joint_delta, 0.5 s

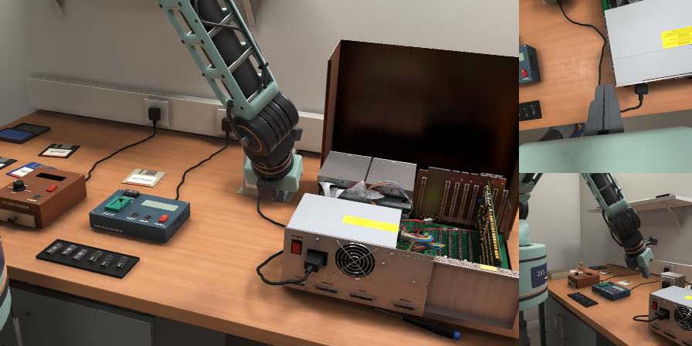R joints 34 52 15 100 48 26 66, 630 -130 186, 38 38 -85, 71 -71 0, 0. Torso joints 296. Camera 183 -870 646, 43 80 -42, 89 -46 4

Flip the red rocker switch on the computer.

R508615472403481500468500
